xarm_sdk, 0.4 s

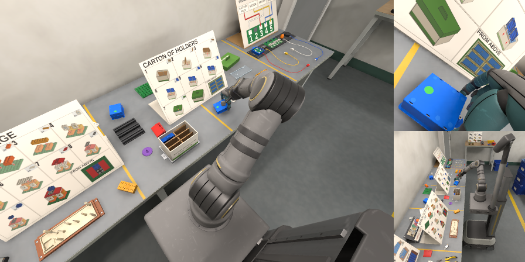R 373 -396 834, -2 -7 -100, 93 -36 0, 39, tips 12 4 104, 12 73 105, 5 37 60. Base. Head -40 55. Camera -5 111 1466, 44 -37 -82, -64 -77 0
arm.set_servo_cartesian([372.6, -395.8, 833.9, 179.8, 4.2, 69.1])
arm.set_gripper_position(407)
arm.move_thumb(12.4, 3.9, 104.1)
arm.move_index(12.3, 73.5, 105.0)
arm.move_middle(5.3, 36.6, 60.4)
base.move(0.0, 0.0, 0.0)
head.move(-40.0, 54.9)

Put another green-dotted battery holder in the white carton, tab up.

arm.set_servo_cartesian([376.5, -375.7, 912.8, 180.1, 11.9, 66.7])
arm.set_gripper_position(368)
arm.move_thumb(12.5, 6.1, 104.1)
arm.move_index(12.4, 70.7, 105.1)
arm.move_middle(5.2, 36.6, 60.3)
base.move(0.1, -0.1, 0.0)
